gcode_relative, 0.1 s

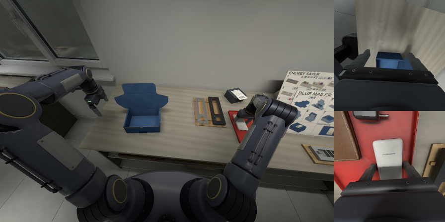R 522 -556 817, 0 0 -100, 6 100 0, 82. L 500 384 1015, 2 0 -100, 100 2 2, 110. Base. Head 0 50. Camera 50 -1 1514, 64 0 -77, 0 -100 0

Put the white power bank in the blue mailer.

T1 G91 G1 X0.0 Y-0.3 Z-0.2 A0.0 B0.0 C0.0 S42.0
